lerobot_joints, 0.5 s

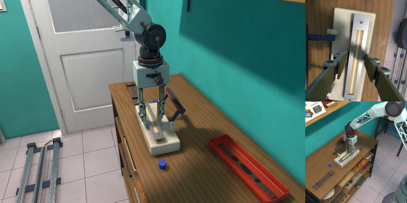R joints -9 32 105 0 43 -77, 754 121 92, 0 0 -100, -100 5 0, 51. Torso joints 25. Camera 540 -580 613, 25 82 -52, 95 -31 -2
{"j1.pos": -9.5, "j2.pos": 31.6, "j3.pos": 105.2, "j4.pos": 0.0, "j5.pos": 43.1, "j6.pos": -77.4, "grip.pos": 29, "t1.pos": 25.0}

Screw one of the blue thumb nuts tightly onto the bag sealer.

{"j1.pos": -9.1, "j2.pos": 30.3, "j3.pos": 104.4, "j4.pos": 0.0, "j5.pos": 45.3, "j6.pos": -86.2, "grip.pos": 24, "t1.pos": 25.1}
